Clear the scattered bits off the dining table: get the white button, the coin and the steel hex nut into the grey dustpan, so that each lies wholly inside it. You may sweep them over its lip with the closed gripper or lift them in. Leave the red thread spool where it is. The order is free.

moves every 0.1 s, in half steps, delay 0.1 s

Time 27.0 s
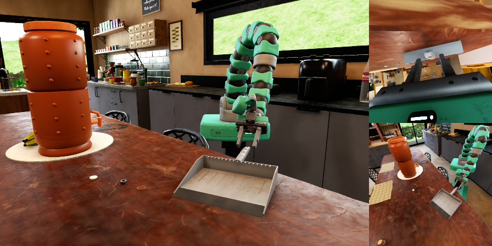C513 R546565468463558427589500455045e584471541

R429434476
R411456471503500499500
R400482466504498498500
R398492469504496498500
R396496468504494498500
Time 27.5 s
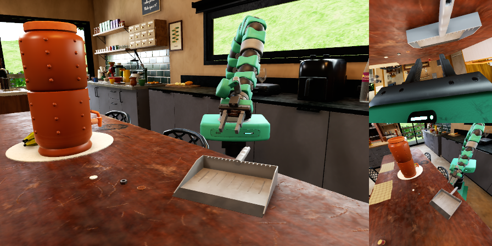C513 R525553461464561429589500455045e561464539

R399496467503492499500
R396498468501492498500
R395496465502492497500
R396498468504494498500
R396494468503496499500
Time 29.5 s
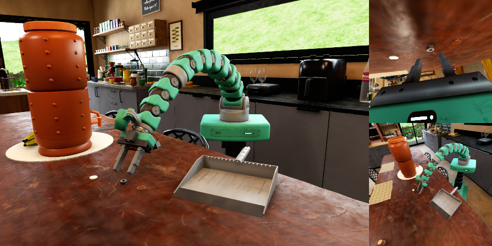C513 R446577435467570436589500454045e496498519

hold
R500514490
R500530483
R500534486
R499518494
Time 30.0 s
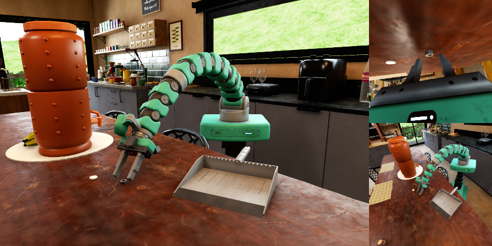C513 R446583432467570437589500454045e496503516

R498504499
R500498500
R500498500
hold
hold
R500498500500500500470
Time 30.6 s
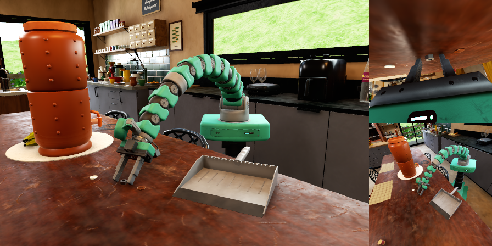C513 R446584432467570436589500454045e496504516

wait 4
R500498500500500500493
R500498500500500500504
hold
hold
hold
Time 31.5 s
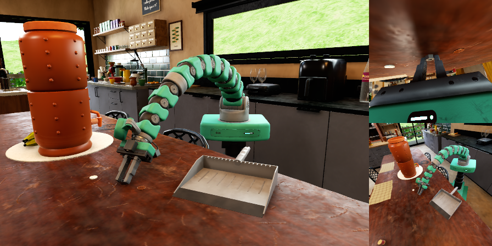C513 R446584432467570436589500454021e496504516

hold
R510474500500498500507
R524450497500494500500
R552438494500490500500
R576452491501488498500
R597466489503486499500
R604476486503486499500
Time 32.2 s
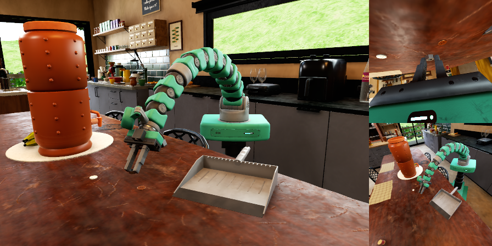C513 R459573430472570434592500460021e504492518

R608486484504484498500
R607490485504484498500
R607488485504484498500
R607488485504486498500
R608492484504486498500
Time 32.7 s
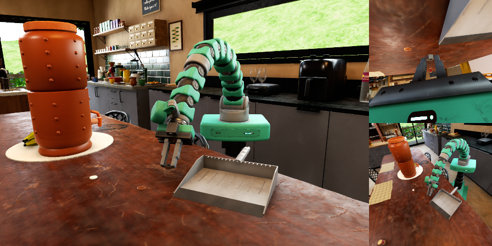C513 R487570426481572433596501473021e519485515

R607492485501484498500
R601490487501484498500
R596488488501486498500
R578488488501486498500
R559490492501488498500
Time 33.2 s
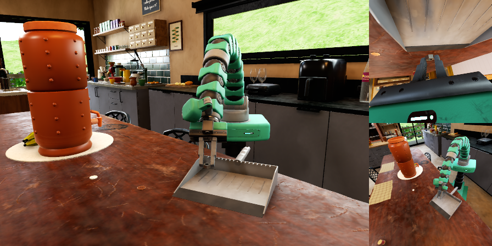C513 R514568422491573433599500486021e532482513

R532492495
R513496499500498500500
hold
hold
R499518502
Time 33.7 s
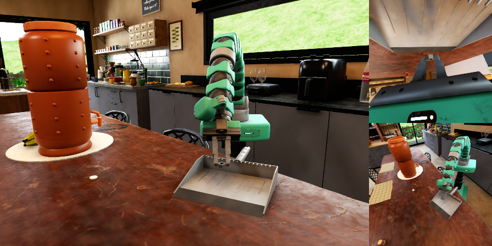C513 R520568421494574433600500491021e534482513

R499540502
R500552500
R500548500
R499542502
R501530503
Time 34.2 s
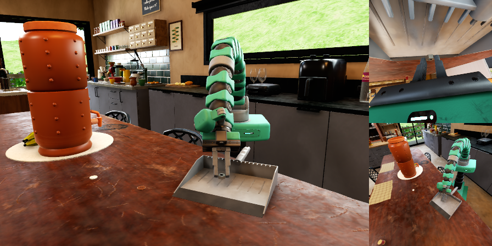C513 R520579421494574433600500491021e532491510

R501516503
R500504500500500500514
R500498500
hold
hold
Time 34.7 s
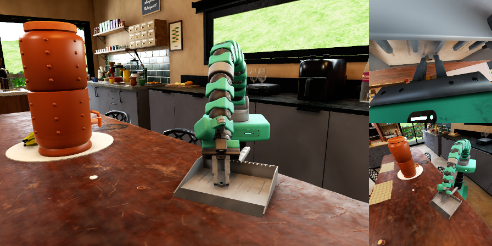C513 R520582421494574433600500491035e532492510

hold
hold
R495468504
R487440505500504500500
R469430510500516500500
R451444515500526500509
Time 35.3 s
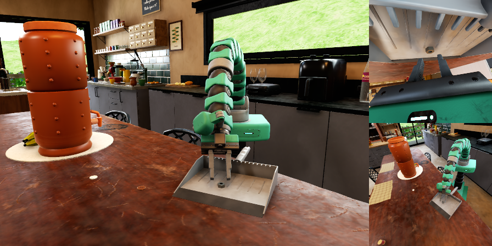C513 R518574422492574433599500488035e533485512

R424458523497526501500
R404472527496520502500
R392488531496518502500
R392498531496516502500
R392504531496516502500
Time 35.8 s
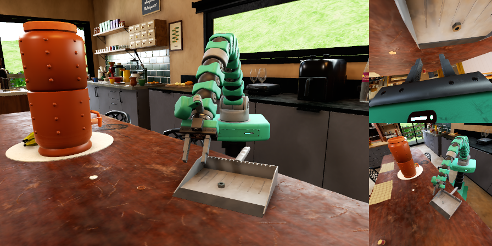C513 R495567428478572434595500468044e525482516

R392504531496516502500
R392502531493516503500
R390502529493516503500
R390502529495516504500
R390502529495516504500
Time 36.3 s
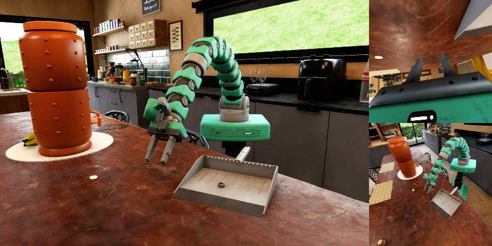C513 R466569436467568435589500455044e508486521

R392504531495516504500
R392506531495516504500
R393508529496516502500
R393512526496514502500
R402522520498516503500
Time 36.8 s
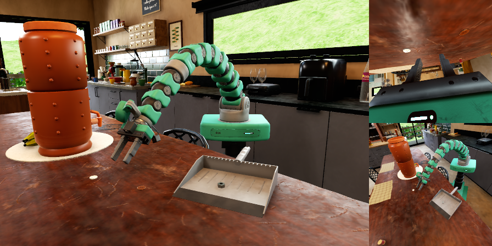C513 R437571443457565438582500443044e493494524

R418534514498518503500
R447534503498512503500
R471536497
R488522497
hold
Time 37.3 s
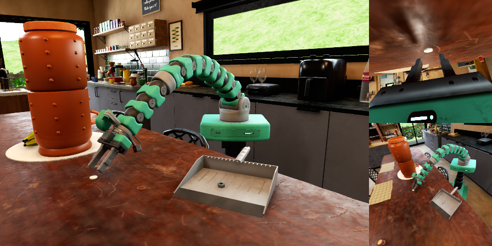C513 R420580444450564441576500435044e486505523

hold
hold
R496506495
R491514492
R493516493
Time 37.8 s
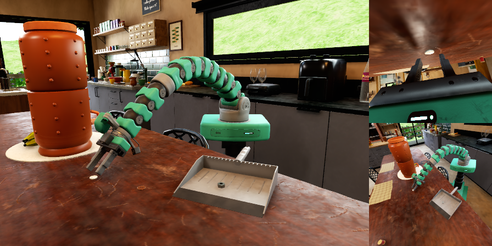C513 R420581444450564441576500436044e485507522

R498510499
R500506500
hold
hold
R501496503500500500476
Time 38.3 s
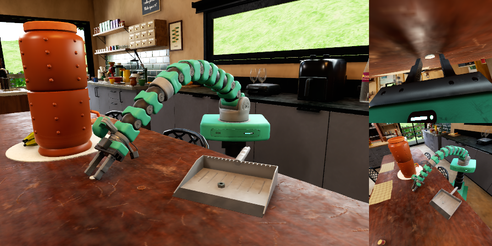C513 R419584443450564441576500435044e484509521

hold
hold
hold
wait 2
R511472498
R522450496500496500500
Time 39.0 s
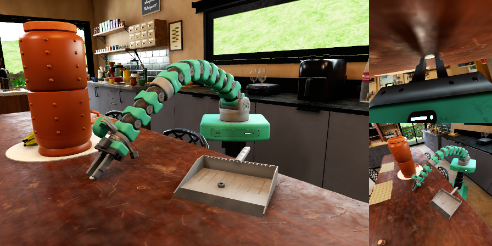C513 R419583443450564441576500435024e485508522

R532452493501488498500
R533470491499480497500
R535474488498478499500
R552472484497478501500
R578476478500482500500e541484504
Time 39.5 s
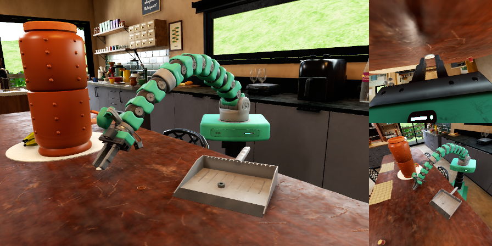C513 R428574441458564436584500446024e488499524

R599480475500484500500e563484497
R613490473501484498500e572492493
R613492473501484498500
R606498476502484497500
R608496477502484497500
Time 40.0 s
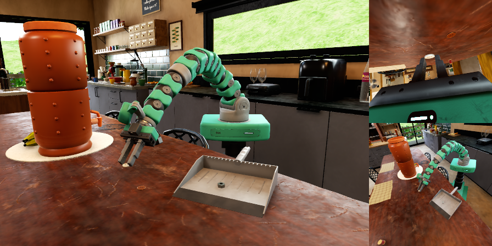C513 R453571435467564431591501458024e506497523

R606494476501484498500
R609494475501484498500
R607494474501484498500e564496488
R606490473499484497500e567484483
R605490474501486498500e567482480
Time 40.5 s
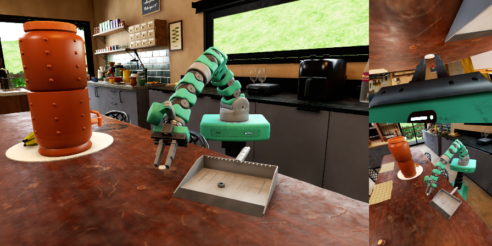C513 R481569428478565428596500471024e524496520

R605494477501486498500e565486483
R608490477500484500500e565488486
R598494477e563492485
R583492481503504499500e566490485
R568494486503514499500e568486481
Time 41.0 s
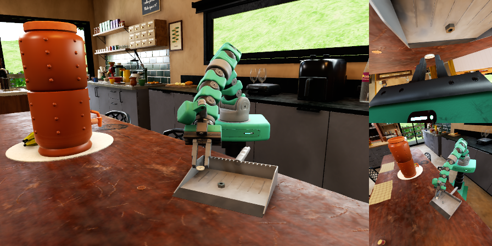C513 R508568421485566426598500481024e542493516

R555492487502514501500
R539496493500512500500
R530500499500512500500
R526496498501512503500
R527498496502512501500
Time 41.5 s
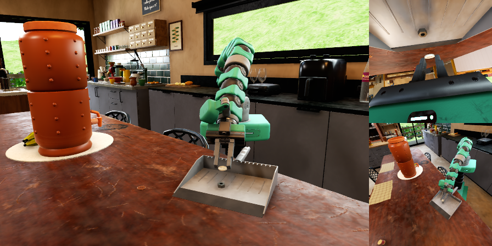C513 R520567418478566428596499470024e553489512

R524498497502510501500
R526498494500510500500
R534496492500510500500
R540496491500510500500
R529494493498506499500
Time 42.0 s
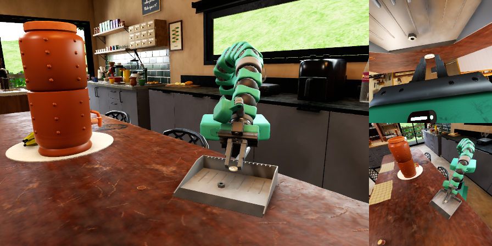C513 R529567416471567431593501462024e561495513

hold
hold
hold
R498518499e496512492
R497540498e492526487
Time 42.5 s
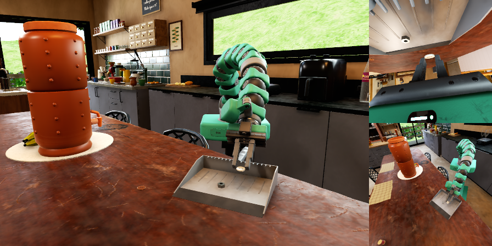C513 R532567415471566431592500461024e561496513

R495552497e491534484
R497548498499500502500e492536487
R498538499e491532492
R498528499e492524494
R498514499e495512494
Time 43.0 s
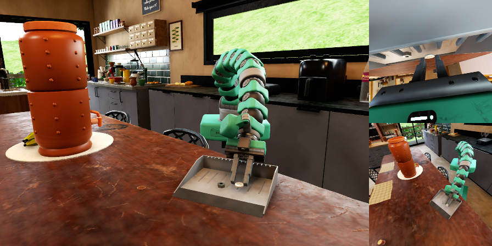C513 R531580415470566431592501461024e559504510

R500504500498500499511e499504497
Re503500499
hold
hold
hold
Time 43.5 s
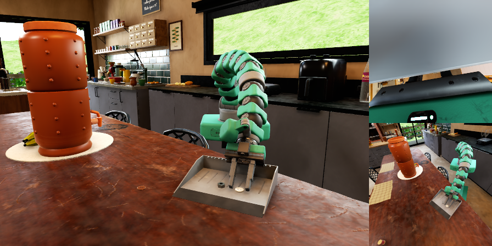C513 R531582414471566431592500461035e559504509

hold
R493468503502502501500
R482438505
R456428511501500498500
R429438515501498498509e456436504
R408460522503504499500
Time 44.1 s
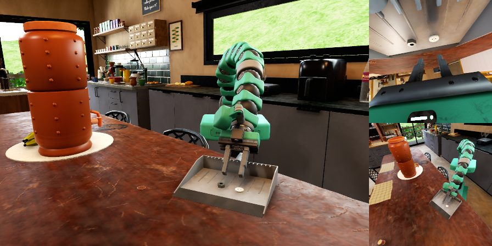C513 R522570416471567432592500461035e555491509

R395476523500510500500
R388496523500514500500
R388502523502516501500
R389506524503518499500
R388508526503516499500
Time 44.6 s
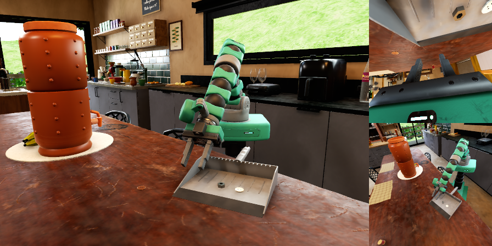C513 R493568422463568437586500450044e537490510

R387514527501510498500
R393516522
R409522513501494498500e414522509
R425528504502484501500e416536510
R445532499500486500500
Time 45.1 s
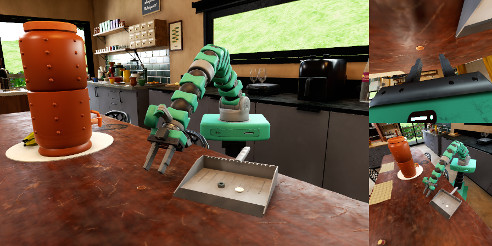C513 R467574426464570438587500450044e514496512

R466534496
R486522493
hold
hold
hold
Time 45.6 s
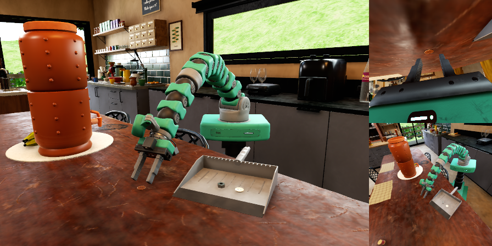C513 R462580425466570437588500452044e508501512

R496510495
R492518490
R494520491
R499510497
hold
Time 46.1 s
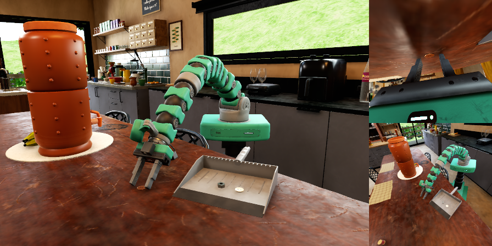C513 R461584423466570437588500452044e506505511

R502500501
R502500501500500500476
hold
R499500502
hold
